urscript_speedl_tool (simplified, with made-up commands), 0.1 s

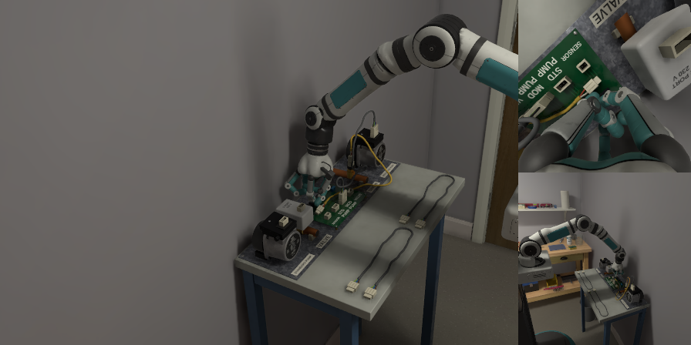R 69 961 1392, -15 97 -21, -80 1 60, 39, tips 0 28 100, -6 2 133, 16 22 108, -16 22 108, -15 -5 147. Base. Camera 1010, -5 52 85, 100 9 0

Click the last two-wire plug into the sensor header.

speedl(in_tool([-0.006, -0.001, -0.017, -0.04, -0.06, 0.55]), a=5)
rq_move(192)
set_thumb([0.000, 0.000, 0.000])
set_index([0.000, 0.000, 0.000])
set_middle([0.000, 0.000, 0.000])
set_ring([0.000, 0.000, 0.000])
set_little([0.000, 0.000, 0.000])
set_base([0.000, 0.000, 0.00])
